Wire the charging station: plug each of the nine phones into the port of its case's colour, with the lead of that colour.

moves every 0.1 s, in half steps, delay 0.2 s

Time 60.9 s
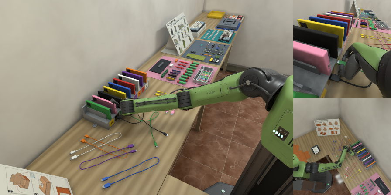C539 R460691452458589519547503588004t518533607i518560608m506545563r490544556e542645426

R484498510498500501500
R484498510
R484498508498500501500
R482498510
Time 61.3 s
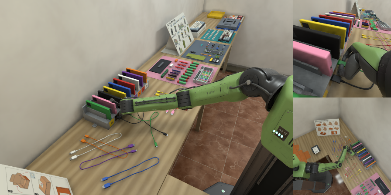C539 R459690453458589519547504588004t518533607i518560608m506545563r490544556e541645426

R479498512499500503500t503524484
R479498512499498503500
R481500511
R482500510
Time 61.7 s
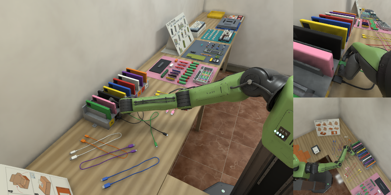C539 R458690453458589518547505588004t514534606i518560608m506545563r490544556e540644425

hold
hold
R491500505500500500500t503513493i502487493
R500500500502500499500t501500500i500499500
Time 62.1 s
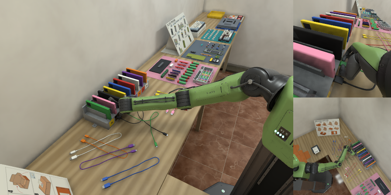C539 R458690454458589518547505588004t514534606i518560608m506545563r490544556e540644425

R502500499t500498500i500501500
R502498499t500497501i500503500
R504496499t500496501i500504500
R505494496502500499500t500495500i499506500m500499503r500499502
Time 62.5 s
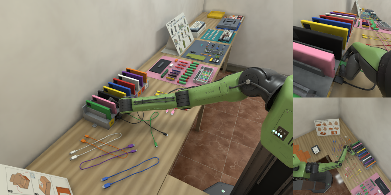C539 R458690453458589519547504588005t514532606i518561608m506545563r490544556e540644426

R513486494504502499500t502497499m500499507r500499505
R519476487506500498500t503498499i500502499m500498507r500499505
R526466478508494497500m500499507r500499505
R531462468510486499500m500500505r500499504
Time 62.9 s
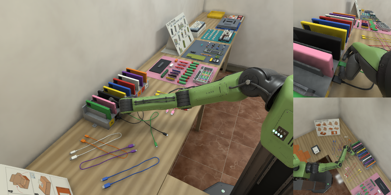C539 R460688453458589520548502588013t515527606i517567608m506544567r490543559e542645427

R534468463512478498500r500498504
R533476461512472498500
R529482462508474497500m500500501r500499502
R521486469506480498500
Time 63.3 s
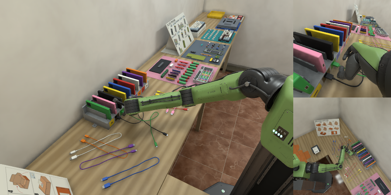C539 R466681446457587522537495593013t517527606i518567607m506543573r490541565e549645433

R511492483
R504498492
R499502498500500500500
hold
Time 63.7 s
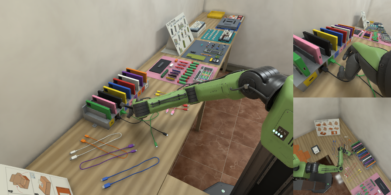C539 R470678441455587521526491596013t517527606i518567607m506543574r490540566e552645436

R500500500 B500500501
B500500508
B500500522
B500500539
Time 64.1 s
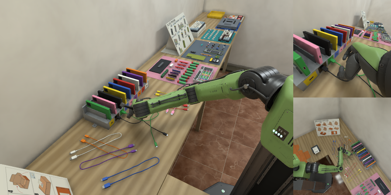C539 R470679441455587520526491596013t517527606i518567607m506543574r490540566e552645436

R499500496500498500500 B500500553
B500500564
R499498496 B500500572
R500498498 B500500575
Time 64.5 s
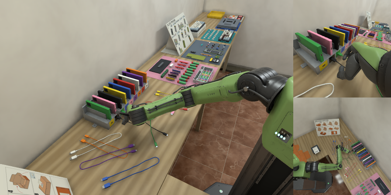C539 R460679422453587514513491599013t517527606i518567607m506543574r490540566e541645425

B499500575
B499500571
B500500563
B500500552
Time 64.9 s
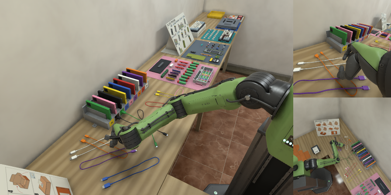C539 R448679380451587503490491599013t517527606i518567607m506543574r490540566e528645405

R500500500 B500500538
B499500523
R502500502
R499500504500502500500
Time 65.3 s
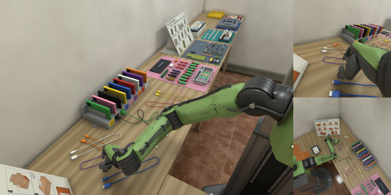C539 R446679360451587497478491597013t517527606i518567607m506543574r490540566e522645393

R500500502
hold
hold
hold
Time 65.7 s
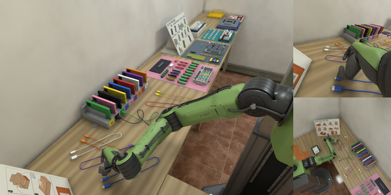C539 R446679359451587497479491597013t517527606i518567607m506543574r490540566e522645393

R514512490500492498500
R527524478499486494500
R539534467497480492500
R544536464497478490500
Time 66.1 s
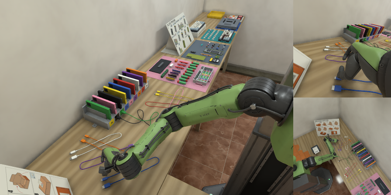C539 R448680358452588496475491596013t517527606i518567607m506543574r490540566e523646394

R541536468497480492500
R532526474497486493500
R518516484499492496500
hold
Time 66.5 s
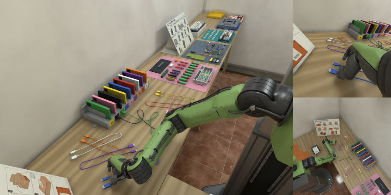C539 R457687351459590488462495592013t517527606i518567607m506543574r490540566e528650395

hold
hold
hold
R491508493498498498500
R482516487496498497500
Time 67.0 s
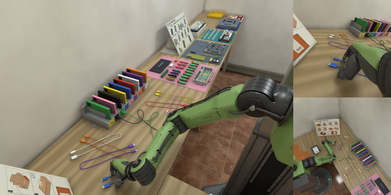C539 R458689350460591487459496591013t517527606i518567607m506543574r490540566e529651395

R478522485497496495500
R478522485497496495500
R481520489499496496500
R487518492499496496500
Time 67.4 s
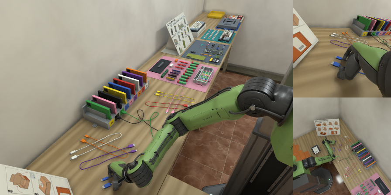C539 R455692348463592484457499590013t517527606i518567607m506543574r490540566e528653391

R494514497500496498500
R498510498500496498500
R501504496
R503502492500498498500
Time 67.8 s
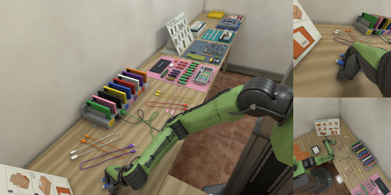C539 R452696346466592483455500589013t517527606i518567607m506543574r490540566e528653389

R505502493500498498500
R505502491501496496500
R505504491501496496500i499500501
R503506490
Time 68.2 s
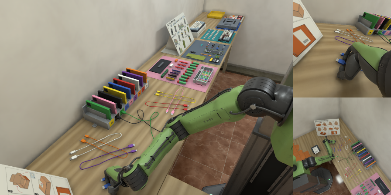C539 R453696345467593482453500588013t517527606i518567607m506543574r490540566e529654388

R503506494500498498500
Ri500499500
R500510500500498498500
R500512498
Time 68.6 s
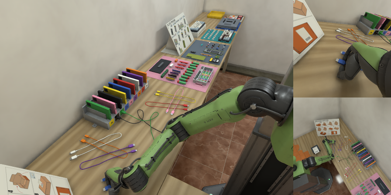C539 R454696344469593482451501587013t517527606i517566608m506543574r490540566e529654387

R500508498
Ri499500501
Rt500500501
Rt501500501
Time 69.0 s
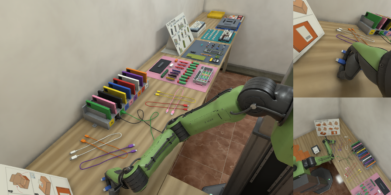C539 R454697344470594482451501587012t517527606i517566607m506543574r490540566e529655387

hold
hold
Ri499500501
Rt500499501
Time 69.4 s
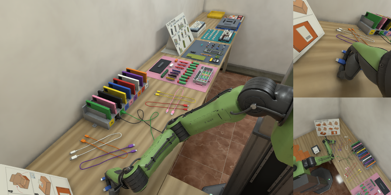C539 R454697344470594482451501587012t518528606i517566607m506543574r490540566e529655387

hold
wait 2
Rt500505501i500496501
Rt500505500
Ri501495500
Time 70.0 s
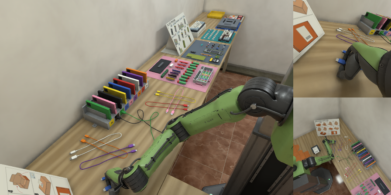C539 R454697344470594482451501587012t518528606i517566607m506543574r490540566e529655387

Ri501495500
hold
Ri500500501
Rt500506497i501493497m500500499r500500499
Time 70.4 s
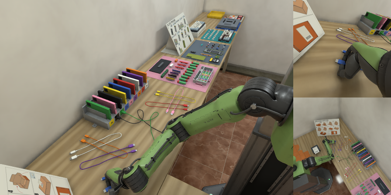C539 R454697343470594482451501587005t518532606i518561607m506543574r490540566e529655387

Rt501514492i502485491m500500497r500500497
R500506500t502519488i504481487
R500500500t502517490i500483489m500500497r500500497
R500496502500502500500t502518491i496482489m500500497r500500497
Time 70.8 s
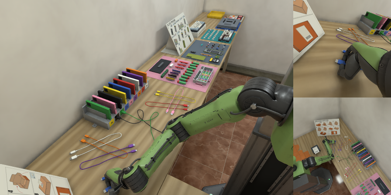C539 R454697343470594482451501587003t518533605i525560607m506543572r490540564e529655387

R500490502500504502500t502516492i501483491m500500497
R500480500499506504500t502514493i502485492m500500497r500500497
R500470500499508504500t502510495i501489494m500500497
R500464500499510504500t501505497i501494496m500500497r500501497
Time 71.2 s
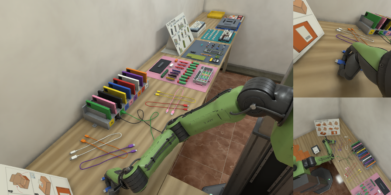C539 R454696344469593482452501588003t518533606i519560608m507543569r490540561e528654387

R500466498499510504500t500503498i501496498m500500497r500501497
R500478498500508502500t500502498m500500497
Rm500501498r500501499
Ri500496498r500502500
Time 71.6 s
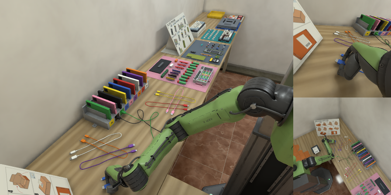C539 R454690343466593484458501591003t519533606i518560608m507543565r490541557e527653386

Rm500501500r500501500
R500500500
Rm500500501
hold
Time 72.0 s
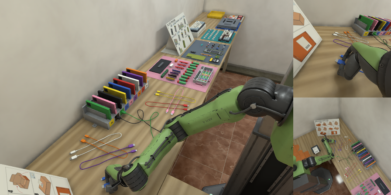C539 R454689343466593484459501591004t519533606i518560608m507545564r490543557e527653386

Rt499503499i501495498
Rt500506497i502492496
Rt500507497m500500499
Rt500508497i501491496
hold
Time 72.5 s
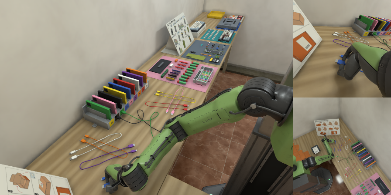C539 R454689344466593484459501591004t518533606i519560608m507544564r490543557e527653386

hold
hold
R500494500
R500482500e500482500
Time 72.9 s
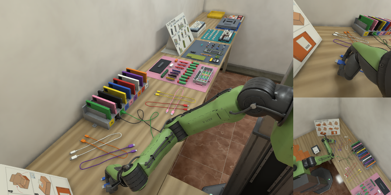C539 R454689344466593484459501591004t518533606i518560608m507544563r490543557e527653386

R500464500e500466500
R500452500e500454500
R502450500e500454502
R500456500e502456500
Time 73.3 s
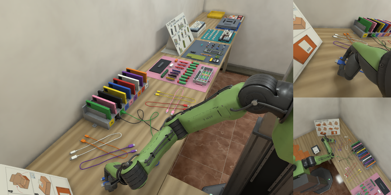C539 R454683344466593484459500591004t518533606i518560608m507544563r490543557e526647386

R500472500e502466500
Re502482500
hold
hold
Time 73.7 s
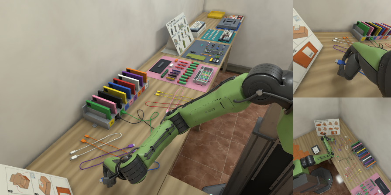C539 R454676344466593484459501591004t518533606i518560608m507544563r490543557e526640386

hold
hold
B500500498
B500500490
B500500476
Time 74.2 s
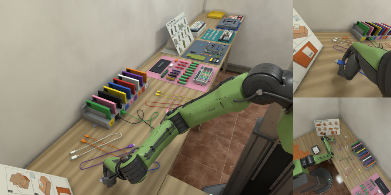C539 R454677344466593484459501591004t518533606i518560608m507544563r490543557e526641386

R500500502 B500500460
B500500447
R502500504 B500500437
B500500429
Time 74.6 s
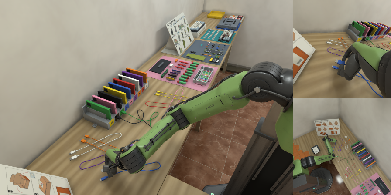C539 R454677361464593488469500595004t518533606i518560608m507544563r490543557e530641396

B500500424
B500500422
B500500423
B500500428
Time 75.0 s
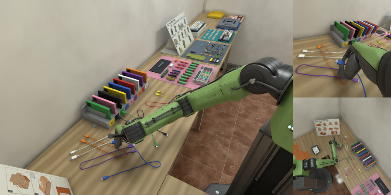C539 R460677397462593496489500599004t518533606i518560608m507544563r490543557e542641415

B500500435
B500500444
B500500456
B500500470
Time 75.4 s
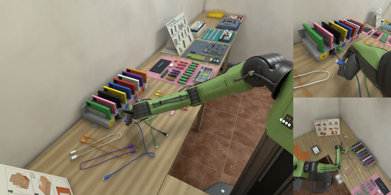C539 R471677428462592503508500600004t518533606i518560608m507544563r490543557e556641430

R499498498 B500500486
R498498496
Ri502491494m500501499r500501499
hold
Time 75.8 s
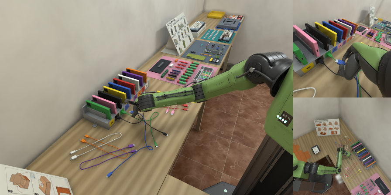C539 R476676436462593505514501599004t518533606i518560608m507544563r490543557e560641433

hold
hold
R504494518503508501500
R508490538505518502500
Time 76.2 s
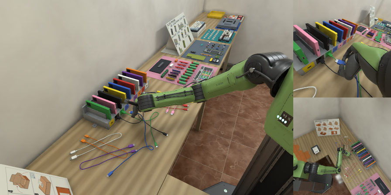C539 R476676436462593505514501599005t518533607i518559608m507545562r490544556e560641433

R512504556506528499500
R513524564504534498500
R512542562501536497500
R510552552498532496500
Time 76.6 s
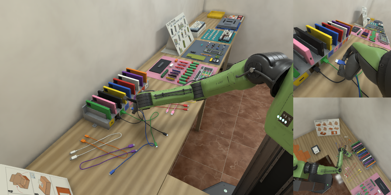C539 R478678447464592514531497595005t518533607i518559608m507545562r490544556e558639435

R509550535497524497500t500509496i502490495
R506540524497516499500t500511495i502489494
R505522511
R502508504500502500500t500508496i502491495
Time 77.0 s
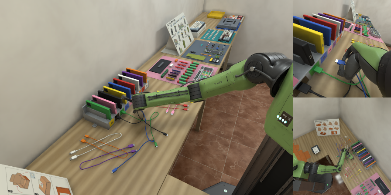C539 R479688455469593519548498588005t518533607i518559608m507545562r490544556e556639432

R500500500
hold
hold
hold
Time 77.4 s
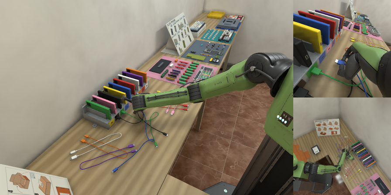C539 R480689456469593519549499587004t518533606i519559608m507545562r490544556e555639431

R488502507498500501500
R473506514496500500500
R464508518494500501500
R464508518494498501500
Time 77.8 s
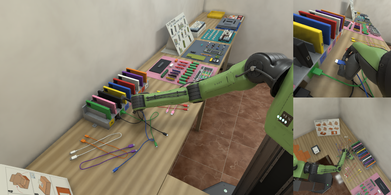C539 R476690458469594517549501587004t518533606i519559608m507545562r490544556e553639430

R471506517
R476502515496498502500
R483500510
R488498507498500501500
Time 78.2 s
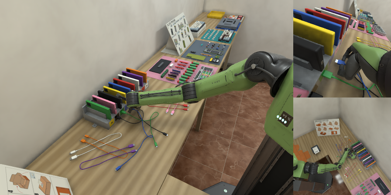C539 R471691461468594513548504588004t518533606i519559608m507545562r490544556e547636428

R492498506
R493498503500498500500
R495500502
hold
